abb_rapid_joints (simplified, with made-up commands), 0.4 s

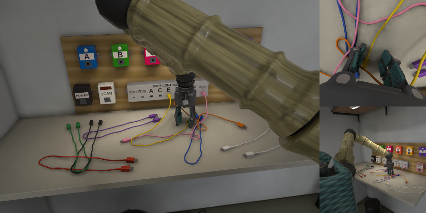R joints 120 23 -70 105 68 -51 -7, 337 -842 21, -2 -5 -100, 94 -33 0, 46. Torso joints 611. Base. Camera 386 39 527, 6 -89 -44, -100 -6 -3
MoveAbsJ [119.8,22.7,-70.0,105.2,67.6,-51.2,-6.5], v10, fine, tool0;
g_MoveTo 45.9;
Set_torso [610.8];
Set_base [0.0,0.0,0.0];

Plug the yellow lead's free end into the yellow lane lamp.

MoveAbsJ [120.2,23.1,-70.1,105.8,67.9,-50.4,-7.5], v20, fine, tool0;
g_MoveTo 27.0;
Set_base [-0.1,0.0,0.0];
